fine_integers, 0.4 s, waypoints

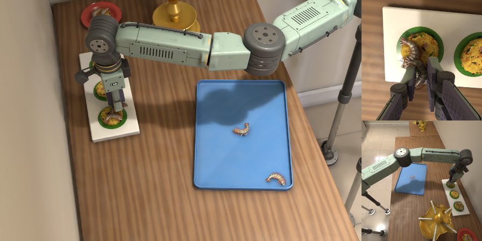R 858 197 890, -1 0 -100, 24 -97 0, 14. Base. Camera 695 1163 2106, 0 -59 -81, -100 5 -4
85772,19692,89024,31194,3723,-102,1429,0,0,0

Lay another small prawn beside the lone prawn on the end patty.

87978,18069,87558,31412,5,-62,1298,-23,16,2
